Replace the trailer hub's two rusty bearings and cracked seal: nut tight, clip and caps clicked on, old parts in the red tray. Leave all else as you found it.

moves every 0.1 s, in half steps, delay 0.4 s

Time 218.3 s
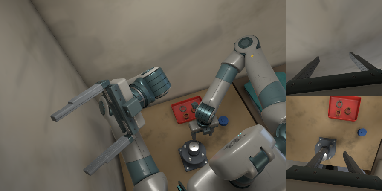C558 R534800368499600500597501526076e594709426 L447609289439470427525580446128e441694360

R580564580
R578568576
R573572572
R568576569e572534467
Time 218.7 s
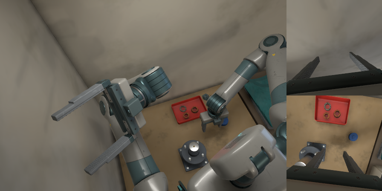C558 R548810383500600499597501526076e619711423 L447609289439470427525580446128e441694360

R557574558e553538472
R545568544
R528554526
R515540514
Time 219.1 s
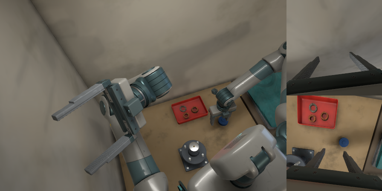C558 R562822397500600499597501526076e635715417 L447609289439470427525580446128e441694360

R505524504
hold
hold
hold
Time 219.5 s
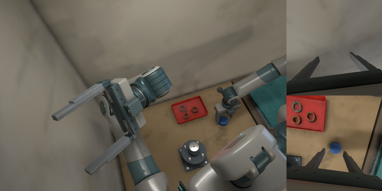C558 R569834404500600499597500526076e640720415 L447609289439470427525580446128e441695360

hold
hold
R498496496
hold
R497496498
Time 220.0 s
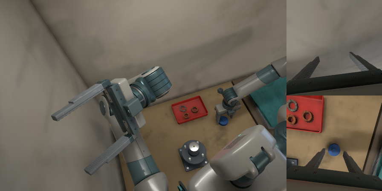C558 R570836405500600500597500526076e639721415 L447609289439470427525580446128e441695360

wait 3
R498510499
R497522500e482508504
R499536502
R497542500
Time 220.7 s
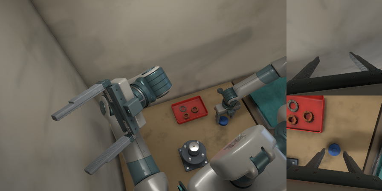C558 R569836405500600500597500526076e639721415 L447609289439470427525580446128e441695360

R500540497
R500528497
R500514497
hold
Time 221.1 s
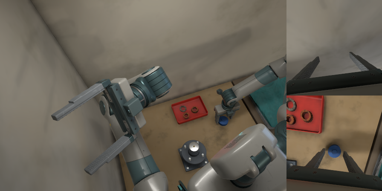C558 R569842405500600500597500526076e637723415 L447609289439470427525580446128e441694360

hold
hold
R500498497500498500460
R500498497500498500460
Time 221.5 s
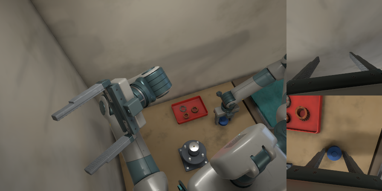C558 R569845405500600500597500526076e636726415 L447609289439470427525580446128e441694360

R501498498500500500460
R501498498501500498490
R500490497501500498490
R496472495500500500490
R485450486
